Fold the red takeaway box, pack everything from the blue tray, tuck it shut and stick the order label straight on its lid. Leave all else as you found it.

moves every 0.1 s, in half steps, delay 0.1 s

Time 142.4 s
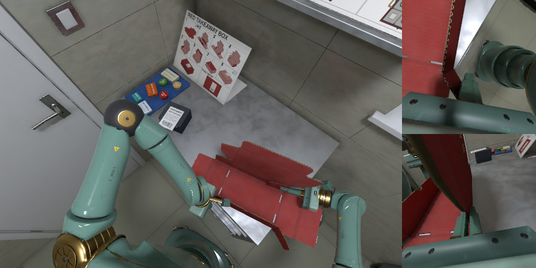C563 R565699290412533535537501593006e584673205 L493701273520597490454500411000e443597311

L475512566e410552531
Re498504496 L499506572e432550522
L523502570498500501500e464548513
L545502560495498503500e498538508
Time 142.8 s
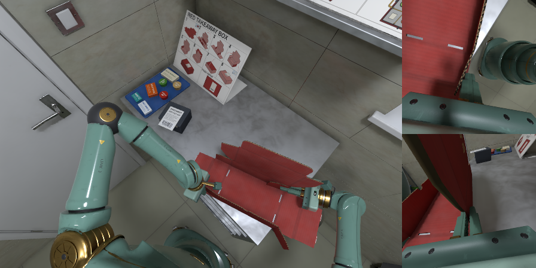C563 R565699290412533535537500593006e584672205 L489704287520597490455500411000e425609318

L564496545491498505500
L573498524486500508500
L576500501482500510500
L576500481480500509500
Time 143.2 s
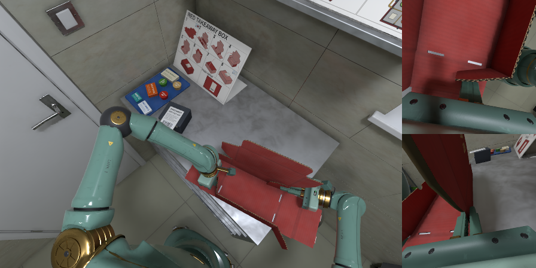C563 R565699290413533535538500593006e584673205 L502704295516597482455491411000e430615319

L567498461482500508500
L551498444485500506500
L532500439491500505500
L514500447
